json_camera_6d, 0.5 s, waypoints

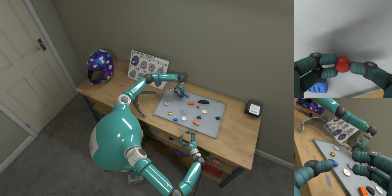R 286 271 1385, -34 -74 58, 73 -60 -33, 28, tips 0 -23 129, 12 21 131, -12 22 131. L 315 -27 1772, 5 62 79, -60 -61 52, 16, tips 0 18 129, 12 -16 131, -12 -15 130. Base. Camera 2211, -5 -62 -79
{"right": {"position": [0.286, 0.271, 1.385], "rotation": [-0.590, -0.317, -0.743, 0.733, -0.596, -0.328], "gripper": 0.028, "thumb": [0.000, -0.023, 0.129], "index": [0.012, 0.021, 0.131], "middle": [-0.012, 0.022, 0.131]}, "left": {"position": [0.315, -0.027, 1.772], "rotation": [-0.798, 0.495, -0.343, -0.600, -0.611, 0.516], "gripper": 0.016, "thumb": [0.000, 0.018, 0.129], "index": [0.012, -0.016, 0.131], "middle": [-0.012, -0.015, 0.130]}, "base": [0.000, 0.000, 0.000]}

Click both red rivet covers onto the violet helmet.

{"right": {"position": [0.303, 0.283, 1.399], "rotation": [-0.872, -0.029, -0.488, 0.243, -0.892, -0.382], "gripper": 0.028, "thumb": [0.000, -0.023, 0.129], "index": [0.012, 0.021, 0.130], "middle": [-0.012, 0.022, 0.131]}, "left": {"position": [0.256, -0.064, 1.700], "rotation": [-0.799, 0.495, -0.342, -0.600, -0.611, 0.517], "gripper": 0.002, "thumb": [0.000, 0.005, 0.122], "index": [0.012, -0.004, 0.124], "middle": [-0.012, -0.004, 0.125]}, "base": [0.000, 0.000, 0.000]}
